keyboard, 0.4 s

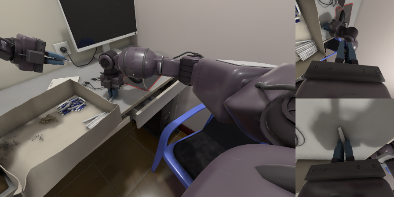R -172 427 513, -4 99 -13, 95 -1 -30, 8. L -309 203 433, 54 53 66, 32 -85 42, 8. Camera 444, 0 67 75, 100 0 0

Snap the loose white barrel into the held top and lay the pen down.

R> a3 r51 w16 k4 e2 j3 x8 L> x8
